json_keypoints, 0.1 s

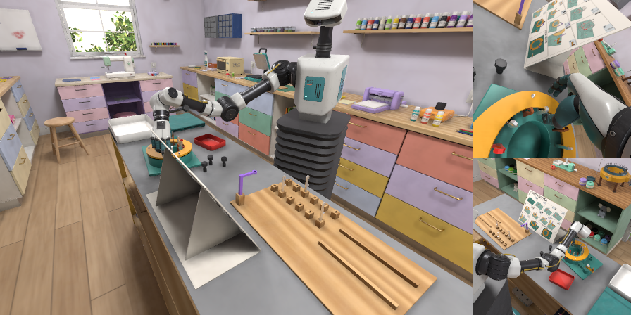R 613 -426 77, 3 3 -100, 73 68 4, 46, tips 15 16 124, 24 77 125, 6 77 126, -10 41 66, -21 39 60. Base. Camera 1183 263 504, -75 -47 -46, -53 85 1
{"arm": {"points": [609.4, -429.0, 196.9, 588.6, -448.4, 75.7, 637.1, -403.5, 78.2], "thumb": [15.0, 16.1, 124.0], "index": [23.8, 77.2, 125.1], "middle": [6.1, 77.1, 125.6], "ring": [-9.7, 40.5, 66.5], "little": [-21.4, 39.0, 59.8]}, "base": [0.0, 0.0, 0.000]}

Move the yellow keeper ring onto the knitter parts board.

{"arm": {"points": [608.7, -428.9, 192.3, 588.2, -448.3, 71.1, 636.4, -403.6, 73.7], "thumb": [15.1, 15.8, 124.0], "index": [23.9, 76.7, 125.2], "middle": [6.1, 77.7, 124.8], "ring": [-9.7, 40.1, 66.7], "little": [-21.2, 38.8, 60.2]}, "base": [-0.1, 0.0, 0.000]}
